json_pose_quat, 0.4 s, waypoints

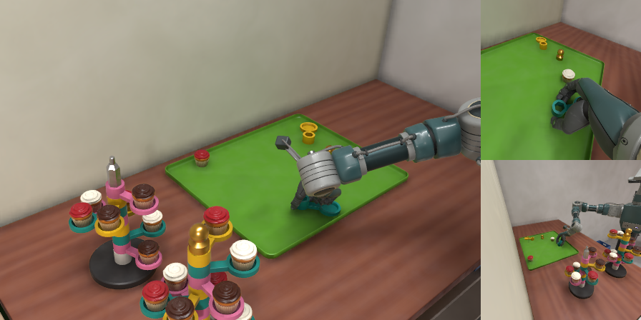R 540 -411 23, 40 -7 -91, -18 -98 0, 38, tips 15 20 124, 23 74 125, 7 74 125, -10 40 66, -21 39 59. Base. Camera 181 508 778, 41 -72 -56, -85 -52 4
{"arm": {"position": [0.540, -0.411, 0.023], "rotation": [0.018, 0.974, -0.090, 0.207], "gripper": 0.038, "thumb": [0.015, 0.020, 0.124], "index": [0.023, 0.074, 0.125], "middle": [0.007, 0.074, 0.125], "ring": [-0.010, 0.040, 0.066], "little": [-0.021, 0.039, 0.059]}, "base": [0.000, 0.000, 0.000]}

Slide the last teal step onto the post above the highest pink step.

{"arm": {"position": [0.540, -0.412, 0.023], "rotation": [0.022, 0.973, -0.089, 0.210], "gripper": 0.032, "thumb": [0.015, 0.025, 0.124], "index": [0.023, 0.069, 0.125], "middle": [0.007, 0.068, 0.125], "ring": [-0.010, 0.040, 0.067]}}
